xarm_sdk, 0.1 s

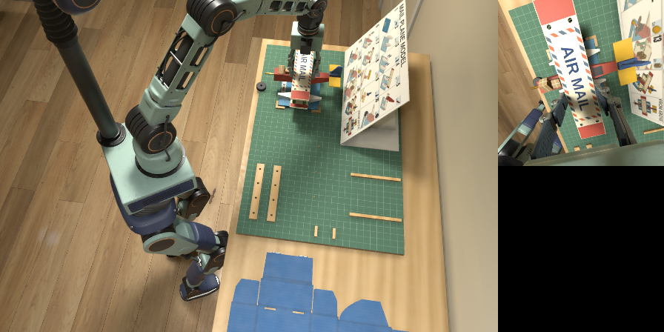R 563 104 1015, 0 -1 -100, 84 -55 0, 59. Base. Camera -19 -759 2176, 20 46 -87, 91 -42 -1
arm.set_servo_cartesian([563.2, 104.3, 1015.1, 179.8, 0.2, 56.8])
arm.set_gripper_position(362)
base.move(0.0, 0.0, 0.0)

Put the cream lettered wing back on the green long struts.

arm.set_servo_cartesian([564.0, 104.9, 1015.3, 179.7, 0.2, 56.8])
arm.set_gripper_position(327)
